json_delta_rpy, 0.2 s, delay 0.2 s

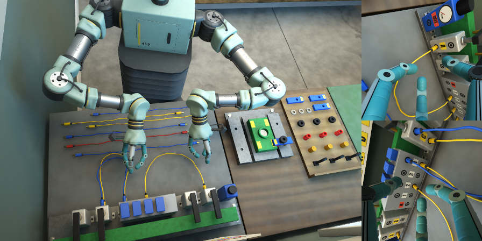R 597 -42 117, 85 1 -53, -53 5 -85, 38, tips 0 -47 147, 15 9 147, -15 9 146. L 527 232 119, 63 22 -75, 68 32 66, 38, tips 0 47 147, 15 -9 147, -15 -8 147. Base. Camera 870 22 1134, -43 10 -90, -4 99 13

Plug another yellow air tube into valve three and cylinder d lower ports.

{"right": {"position": {"x": -12.7, "y": -16.4, "z": 5.1}, "rotation": {"roll": 3.4, "pitch": 2.9, "yaw": -5.3}}, "left": {"position": {"x": -18.4, "y": -4.4, "z": 4.3}, "rotation": {"roll": -3.7, "pitch": 0.1, "yaw": 6.9}}}
